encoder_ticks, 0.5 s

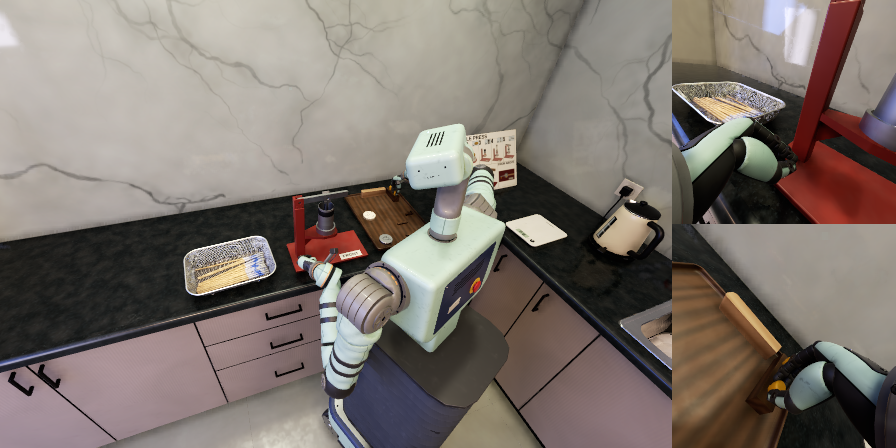R joints 43 81 -54 80 74 -48 58, 540 -533 53, 0 0 -100, 93 -37 0, 9, tips 13 27 104, 18 49 105, 3 49 105. L joints 2 13 -29 128 3 -71 114, 437 82 71, 51 -64 -57, -79 -62 0, 0, tips 11 -36 103, 18 -42 105, 3 -41 105. Torso joints 263. Base. Camera -205 583 918, 55 -53 -64, -67 -74 5
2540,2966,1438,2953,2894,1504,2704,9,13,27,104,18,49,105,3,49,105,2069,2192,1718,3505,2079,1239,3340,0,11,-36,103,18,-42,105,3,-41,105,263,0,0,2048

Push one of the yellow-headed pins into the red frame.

2561,3001,1448,3005,2919,1453,2724,0,14,35,101,18,44,103,4,46,104,2069,2192,1719,3505,2079,1240,3340,0,12,-37,103,18,-40,105,3,-40,105,263,0,0,2048
